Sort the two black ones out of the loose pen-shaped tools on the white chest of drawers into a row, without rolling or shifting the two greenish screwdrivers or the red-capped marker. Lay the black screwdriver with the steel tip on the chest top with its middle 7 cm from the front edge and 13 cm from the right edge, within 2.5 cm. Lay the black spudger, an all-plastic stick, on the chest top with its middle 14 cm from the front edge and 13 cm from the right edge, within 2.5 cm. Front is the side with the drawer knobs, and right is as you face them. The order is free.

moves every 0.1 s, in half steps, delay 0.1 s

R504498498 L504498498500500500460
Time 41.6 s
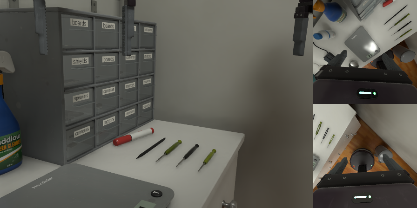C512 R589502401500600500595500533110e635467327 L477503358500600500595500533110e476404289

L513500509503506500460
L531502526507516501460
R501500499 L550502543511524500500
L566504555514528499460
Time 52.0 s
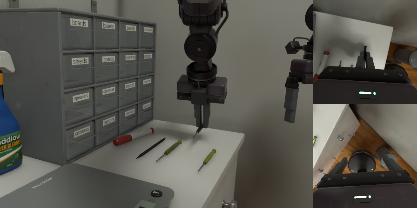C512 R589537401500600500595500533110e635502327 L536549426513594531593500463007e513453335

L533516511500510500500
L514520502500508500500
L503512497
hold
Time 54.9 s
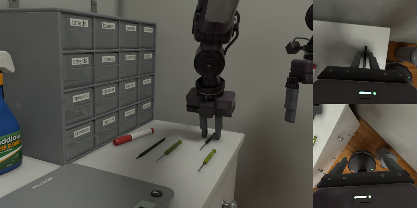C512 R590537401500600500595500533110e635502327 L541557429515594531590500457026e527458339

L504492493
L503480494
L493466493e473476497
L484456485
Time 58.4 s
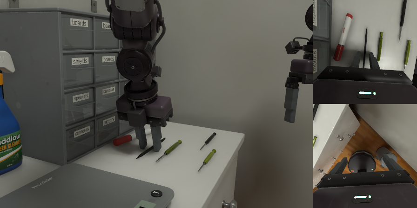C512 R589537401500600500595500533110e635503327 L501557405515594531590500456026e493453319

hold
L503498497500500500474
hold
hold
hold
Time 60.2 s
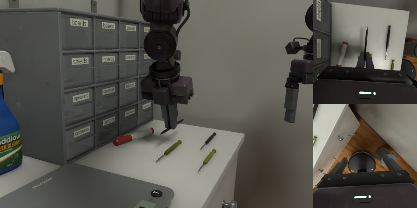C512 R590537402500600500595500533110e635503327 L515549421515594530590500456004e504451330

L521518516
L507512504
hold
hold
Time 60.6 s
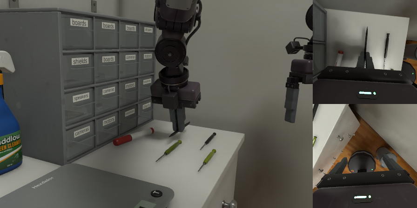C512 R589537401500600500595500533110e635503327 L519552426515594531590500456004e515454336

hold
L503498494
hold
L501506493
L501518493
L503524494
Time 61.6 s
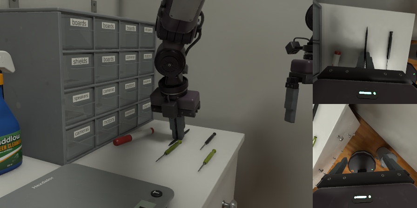C512 R590537401500600500595500533110e635503327 L519557426515594531590500456004e519457337

hold
hold
L503498494
L503498494500502500522
hold
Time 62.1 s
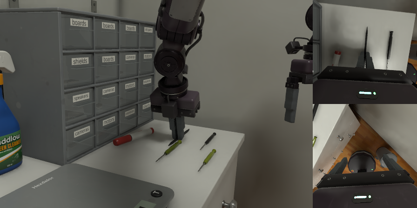C512 R590537401500600500595500533110e635503327 L519557426515594531590500456004e519457337

hold
hold
hold
hold
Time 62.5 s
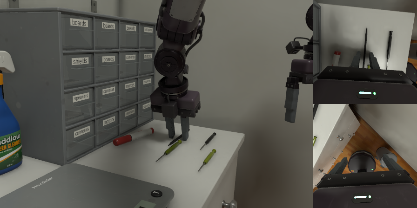C512 R590537401500600500595500533110e635503327 L519557426515594530590500456026e519457337

L500496494
L500488494
L503476494
L503462494
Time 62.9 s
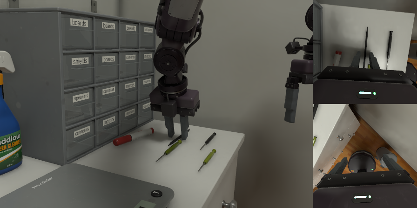C512 R590537402500600500595500533110e635503327 L519555426515594530590500456026e517456336

L501450493
L501436490
L499426486
L495422479
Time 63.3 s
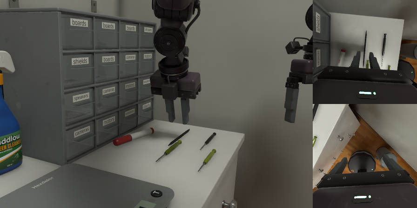C512 R590537401500600500595500533110e635503327 L519542424515594531590500456026e506448333

L490428475500500500500
L492442479
L496460483
L500480492
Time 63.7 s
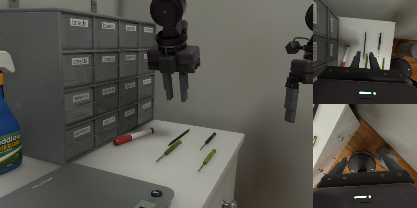C512 R589537401500600500595500533110e635503327 L517530420515594531590500456026e499442328

L501494496
hold
hold
hold
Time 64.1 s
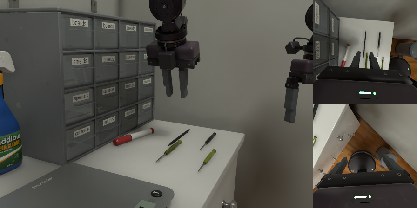C512 R589537401500600500595500533110e635503327 L516529420515594531590500456026e498441327

hold
hold
hold
hold
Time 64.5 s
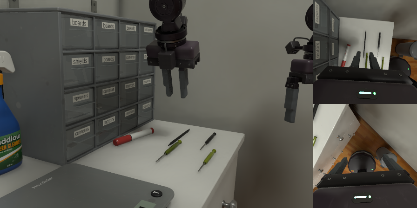C512 R589537401500600500595500533110e635503327 L516529420515594531590500456026e498441327

hold
hold
hold
hold
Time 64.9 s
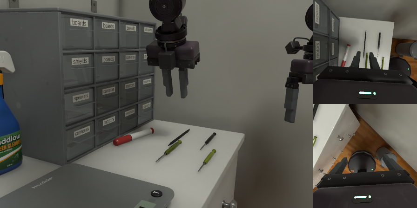C512 R589537401500600500595500533110e635503327 L516529420515594531590500456026e498441327

done
